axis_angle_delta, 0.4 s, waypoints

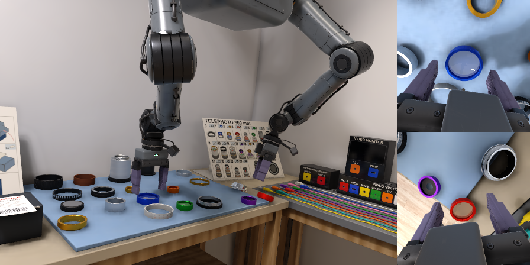R 56 -288 86, 7 30 -95, 69 -70 -17, 77. L 178 107 57, 0 0 -100, -1 -100 0, 86. Base. Camera -604 655 334, 73 -68 -10, -68 -73 9

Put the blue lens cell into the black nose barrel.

right position: -3.5 -1.1 -2.5; rotation: 0.35 -0.04 0.93 12.7
left position: 0.0 0.0 0.0
base: 0.0 0.0 0.0
